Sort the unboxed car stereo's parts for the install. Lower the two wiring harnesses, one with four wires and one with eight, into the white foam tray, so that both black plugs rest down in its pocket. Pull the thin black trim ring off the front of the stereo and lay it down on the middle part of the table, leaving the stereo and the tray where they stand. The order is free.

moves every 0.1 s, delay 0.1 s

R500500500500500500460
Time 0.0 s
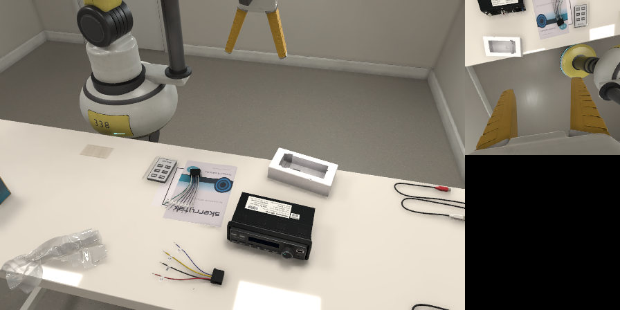C542 R516603461500600500403500523111e419508505

R498502494500502500460
R496506484500506500460
R492511471500512500500
R489516460500516500460
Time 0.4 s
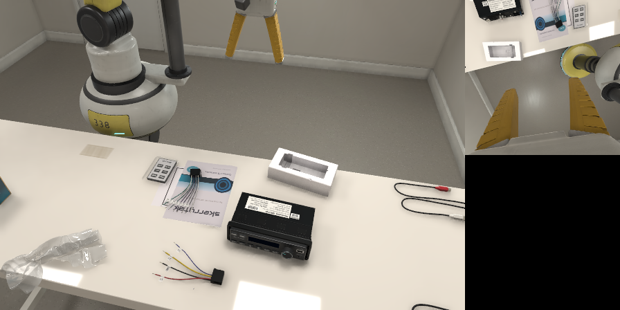C542 R514605456500600500404500529093e420508504

R487518452500519500464
R486520447499521500500
R485521444499522501500
R485521444499522501500
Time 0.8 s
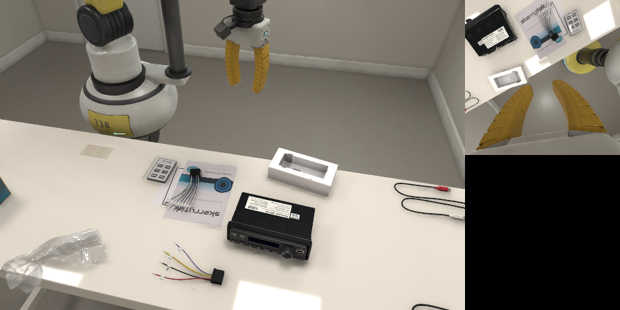C542 R508613435501600501417500556044e425509497

R485521444499522500500
R485522444499522500500
R485521443499522501500
R485521443498522501500
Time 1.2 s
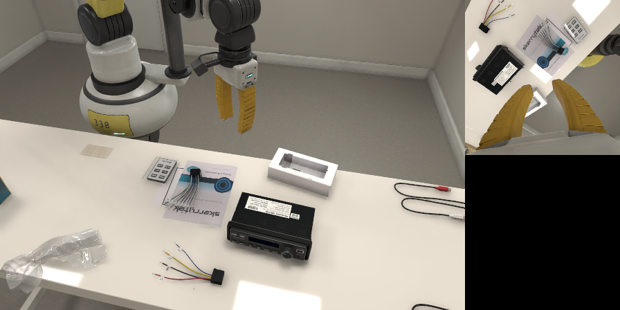C542 R501622410500600501440499580044e432514484

R485522443498522500500
R485521445499522500500
R486521444499522501500
R486522443499522501500
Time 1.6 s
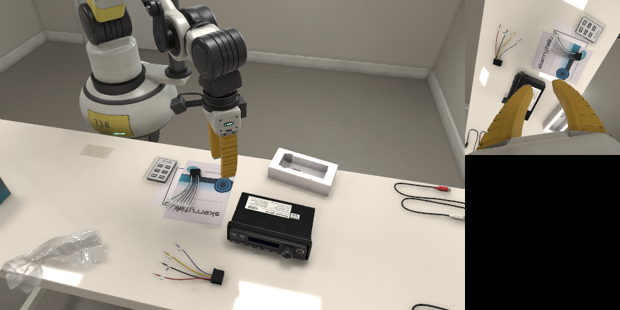C542 R494632386500600501471499596044e437522469

R486523445499522500500
R486524447498521500500
R488527454498518500500
R489531458499516500500
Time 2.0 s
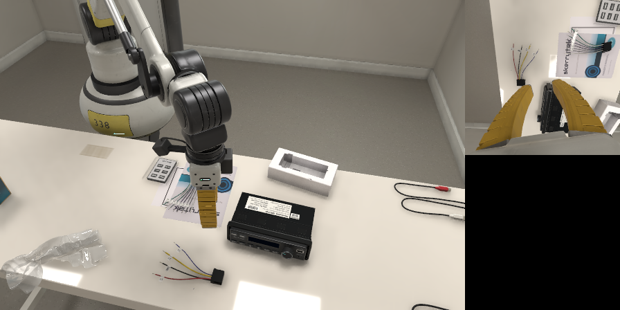C542 R488643362500600501503499600044e440535452

R491533465499513500500
R493535472499510500500
R496531481499506500500
R497525488499504500500
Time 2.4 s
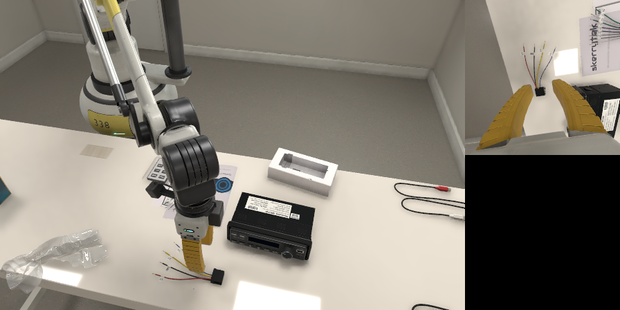C542 R484657348500600501521499598044e441549440

R498515495
hold
R500500500
hold
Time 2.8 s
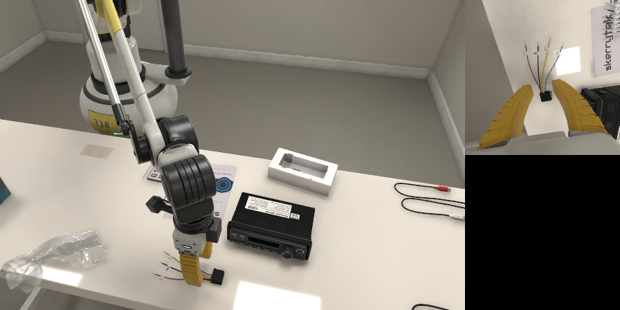C542 R483663346500600500523500597044e441555436

hold
R500501500
R499504500
R498505501
R498505501
R498505501
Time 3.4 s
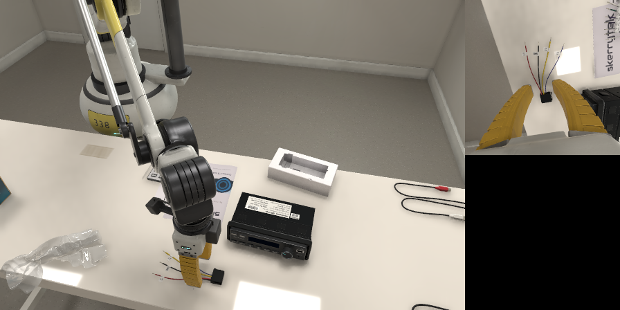C542 R483664346500600500523500597044e441555436

R498505501
R498505501499501500500
R499505500
R499505501500500501500
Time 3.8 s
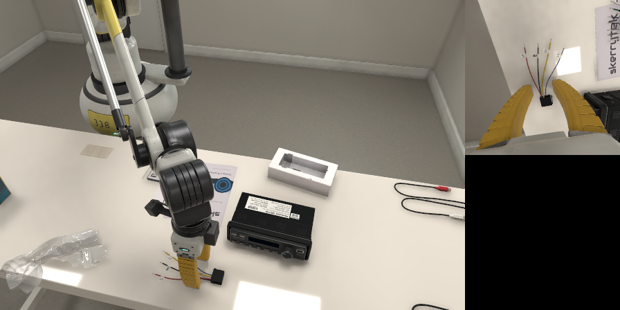C542 R482666346500600500524500597044e441555436

R498506501
R498504501
R499503500
hold
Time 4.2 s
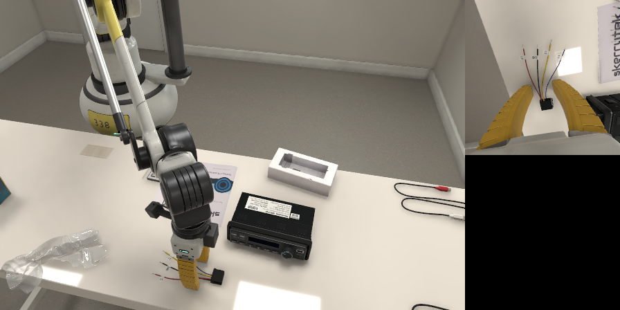C542 R481669347499600499524501597044e441556435

R500502500
R500502500
R500502500
R500503500
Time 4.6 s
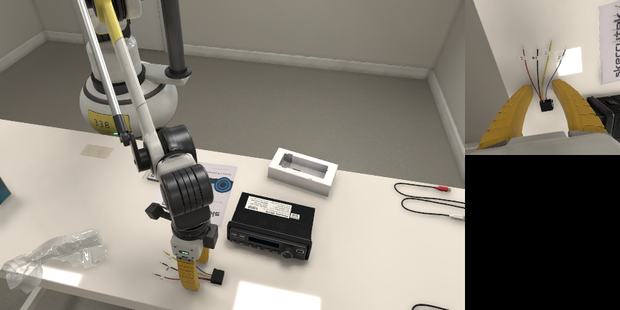C542 R481670347499600500524501597044e441557435

hold
R500502500
R500500500
hold
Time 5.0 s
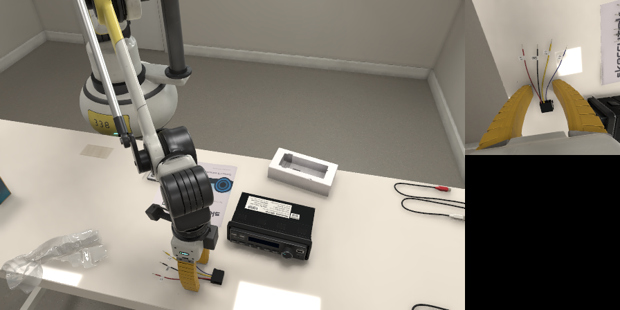C542 R481670347499600500524500597044e441557435

hold
hold
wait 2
R500500500500500500460
R500501500500500500460
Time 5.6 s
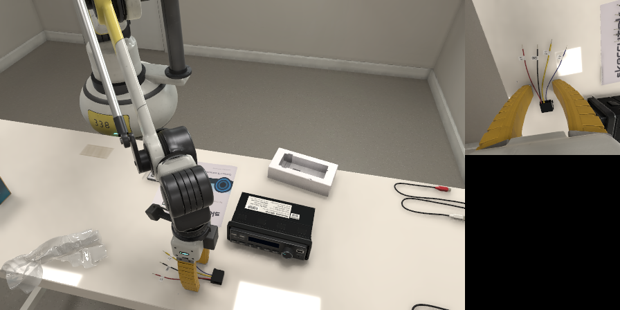C542 R481670347499600500524501597044e441557435

R500501500500500500460
hold
R500501499500500500463
hold
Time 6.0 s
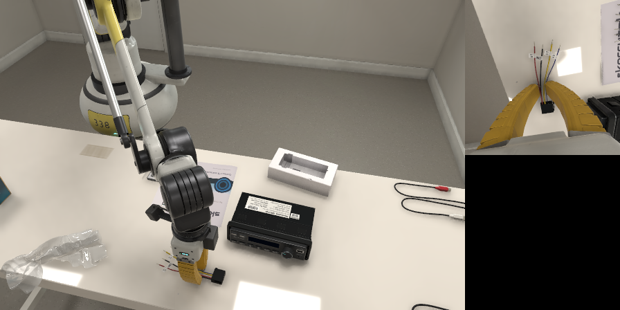C542 R481671347499600500524500597002e441557435

hold
hold
hold
hold
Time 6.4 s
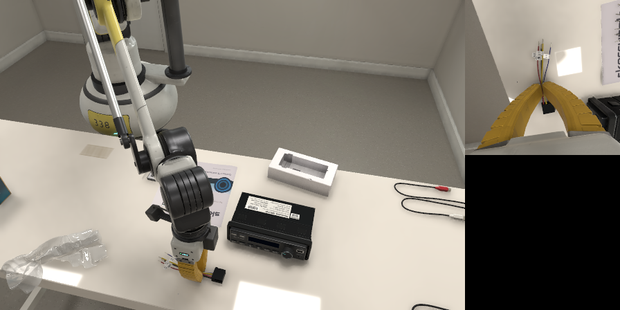C542 R481671346500600500524500597000e441557435

hold
hold
hold
hold
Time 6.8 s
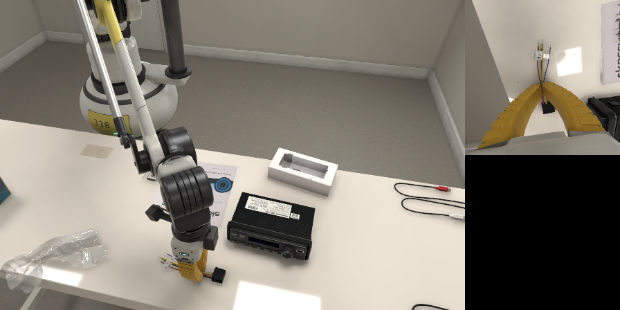C542 R481671346500600500524500597000e441557435

R500492500
R500483500
R500475501
R500471500
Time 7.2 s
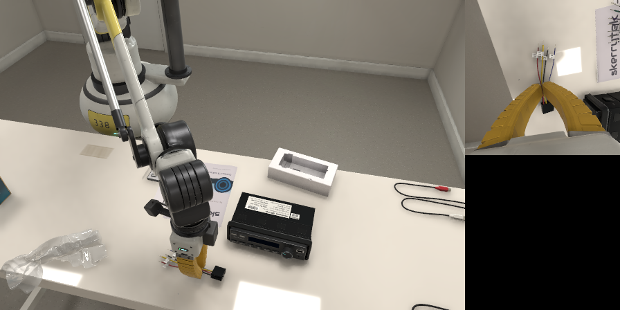C542 R481665347499600500524500597000e441555436

R500472500
R500478500
R500488500
hold
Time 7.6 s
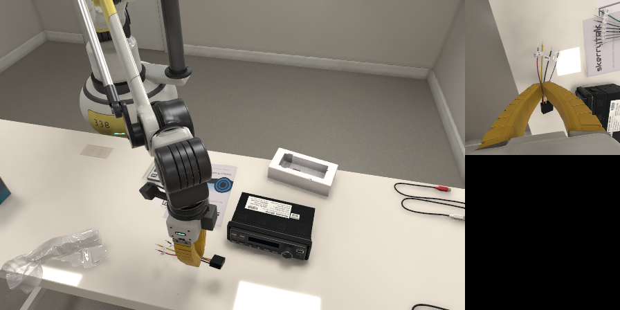C542 R481655347499600500524500597000e440550439

R500500500
hold
hold
hold
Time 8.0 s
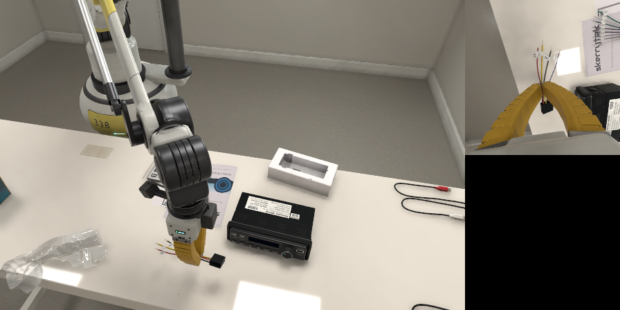C542 R481654347499600500524500597000e440549439

hold
hold
hold
hold
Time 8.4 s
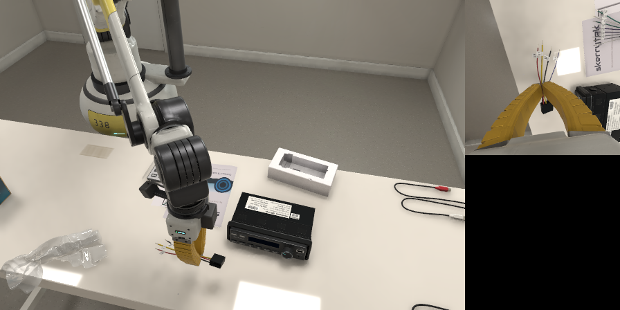C542 R481654347499600500524500597000e440549439

R500498500
R502489502500496501500
R505479505500490502500
R511473512500480504500
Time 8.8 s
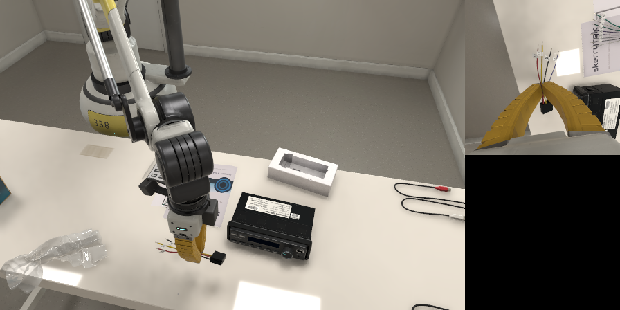C542 R482651347499600500519500598000e440548440

R517472518500471507500
R523479523499467508500
R526487525498466508500
R527493527497464508500
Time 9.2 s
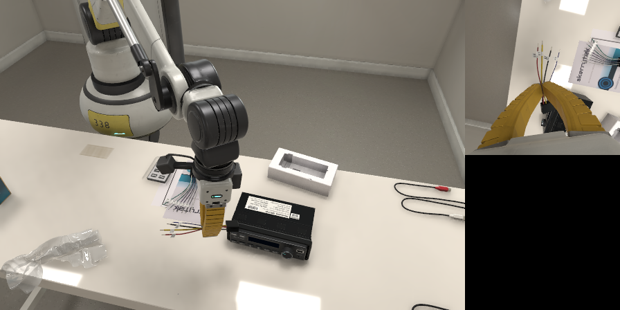C542 R490641355489599496475501597000e443542446

R528498527497465507500
R529500528496465507500
R528500528495465506500
R529500528494465505500
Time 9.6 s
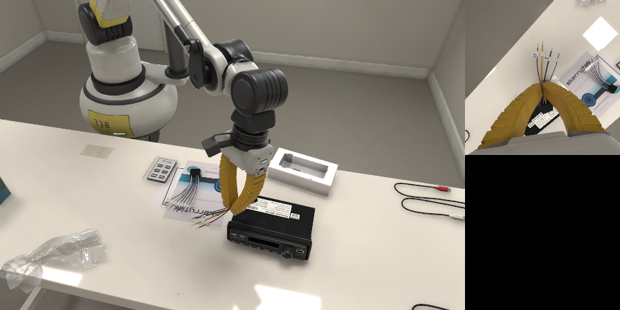C542 R503640367484597483428501570000e449537456

R529500528493464504500
R530500528493465503500
R530500528493465502500
R529500527492465501500
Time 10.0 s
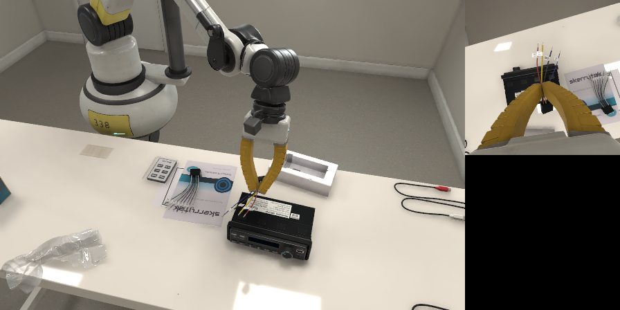C542 R516640380492593465402500522000e451530467

R529500527492465499500
R529500528493465498500
R530501528493465497500
R530501528493465496500
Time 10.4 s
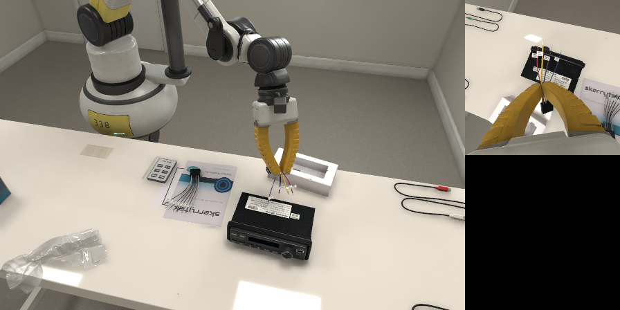C542 R529640392515588455405500468000e450525476

R530500529494464495500
R530501529494464494500
R531504529495465494500
R531508529497466493500
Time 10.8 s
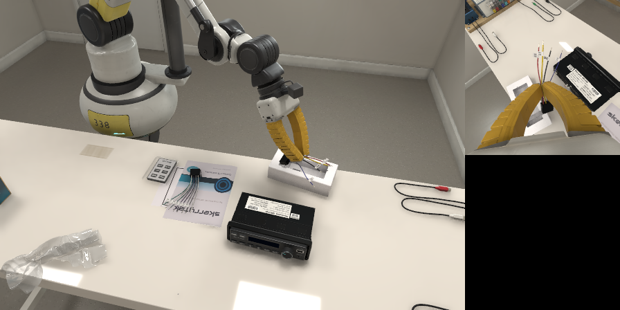C542 R543640405544582462435499424000e449522479

R529510528498469493500
R522512521499477494500
R513512514500486497500
R506507506501493498500
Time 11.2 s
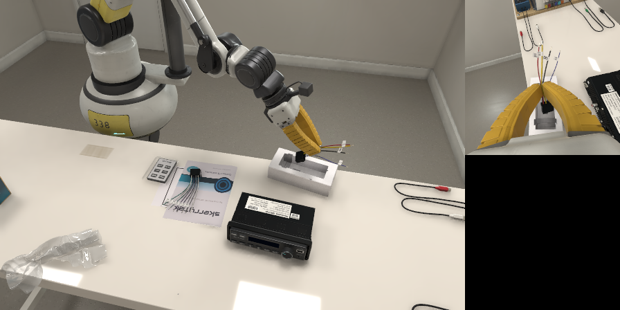C542 R554645416562576480470499405000e452526476

R502502501
hold
hold
R500500500
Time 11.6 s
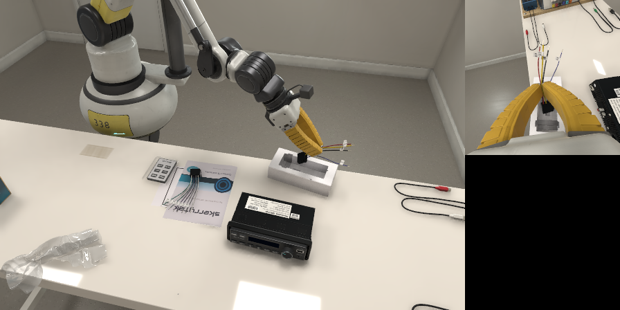C542 R555646417563575483473500404000e454527474

hold
hold
hold
hold
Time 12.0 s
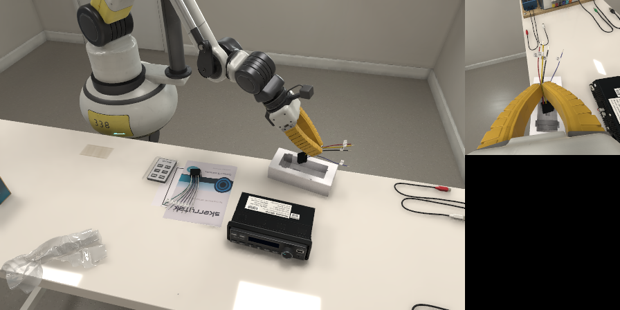C542 R555646417563575483473500404000e454527474

R499507502500501501500
R498514503500502501500
R498517503
R499516501
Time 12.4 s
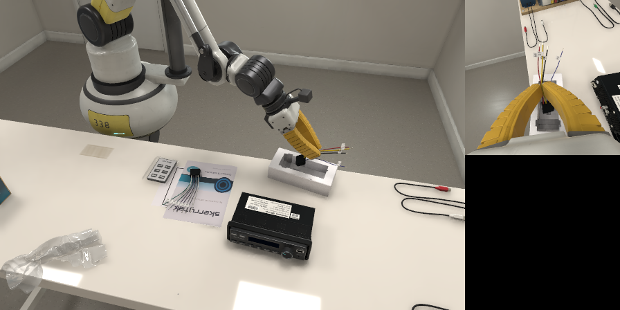C542 R554649417563576482472500404000e455529474

R499515500
R500513500
R500507500
hold
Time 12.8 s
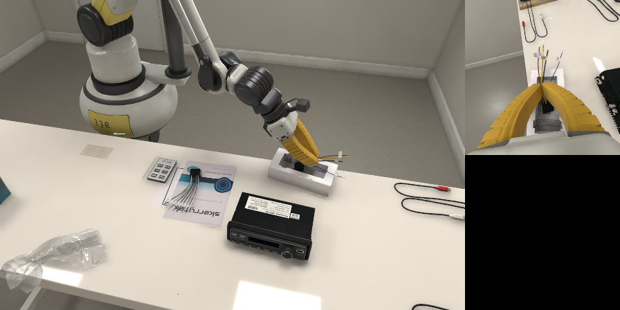C542 R554656418563576482472500404000e458532471

hold
hold
hold
hold
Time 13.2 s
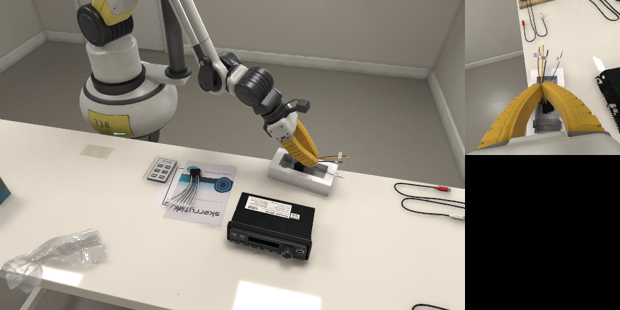C542 R554656418563576482472500404000e459533471

R500500500500500500540
R500500500500500500540
R500500500500500500540
R500500500500500500540
R500500500500500500536
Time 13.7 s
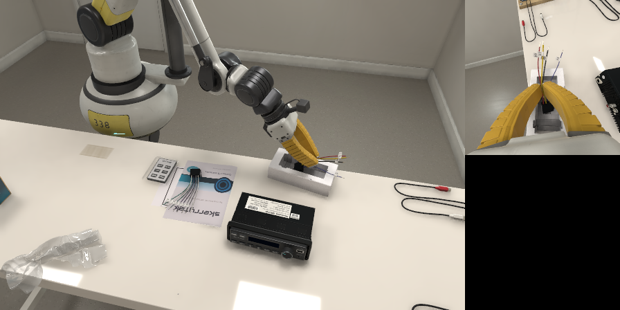C542 R554656418563576482472500404008e459533471

hold
hold
hold
hold
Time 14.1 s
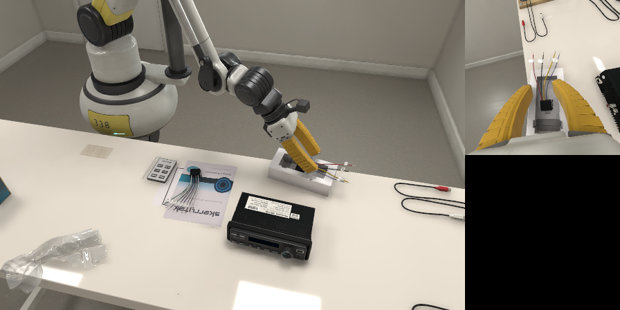C542 R554656418563576482472500404044e459533471

hold
hold
hold
hold
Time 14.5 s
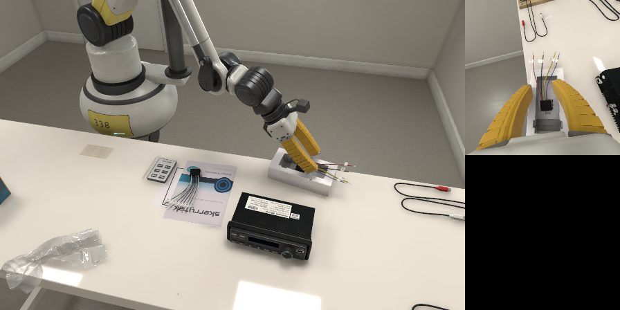C542 R554656418563576482472500404044e459533471

R498488500500502501500
R493476499501505502500
R481467498502510505500
R469464495503516509500
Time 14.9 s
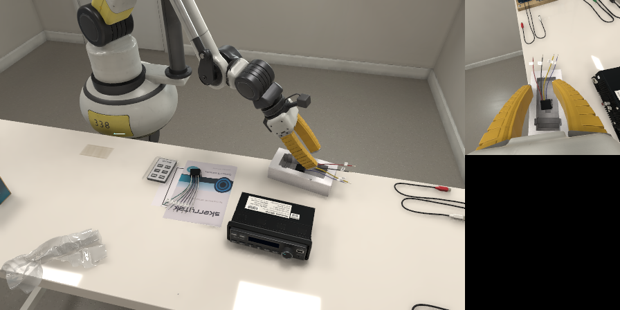C542 R553651418561577480468500405044e455529474

R455473494506523512500
R443485493508528513500
R437495491510531514500
R434501491512532514500
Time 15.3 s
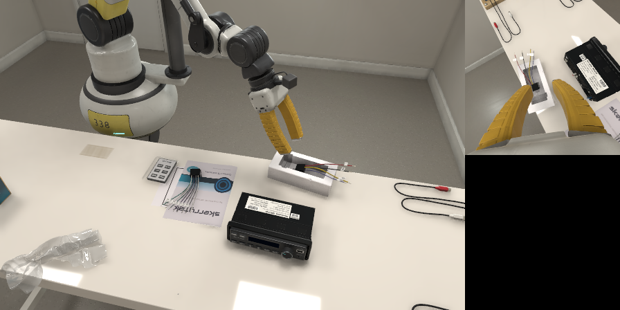C542 R534639415539587472440501420044e443518483

R435503492514531512500
R434504492515531511500
R438508493515529509500
R443516494515527507500
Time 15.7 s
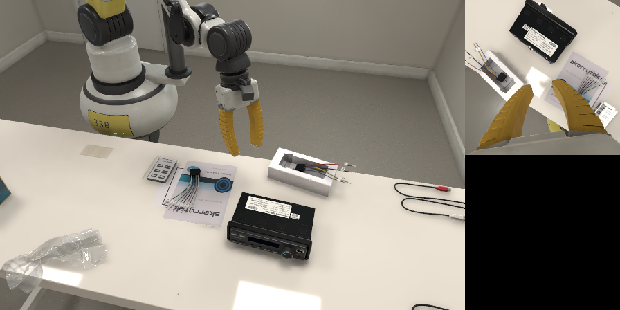C542 R505640412511597479410501456044e435515484

R453527495512522505500
R463535496509516503500
R473541497506511502500
R483540497504506502500
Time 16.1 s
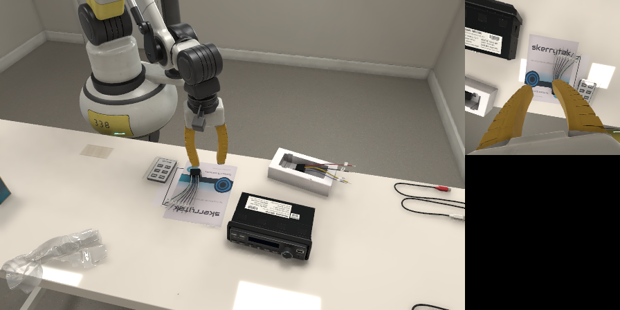C542 R484651410502600496401501489044e435518475

R490533499503503501500
R493524499501502501500
R496512500
hold
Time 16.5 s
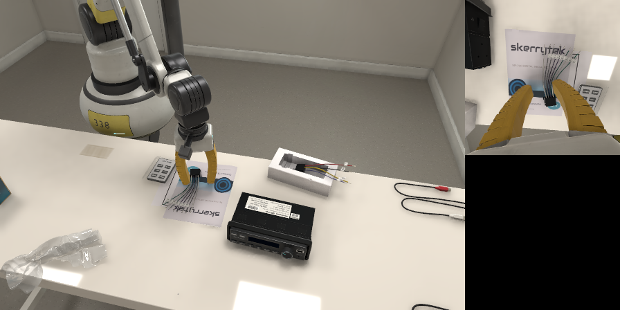C542 R478666409500600499400500495044e439525465

hold
hold
R500501500501501500500
R499503500501503500500
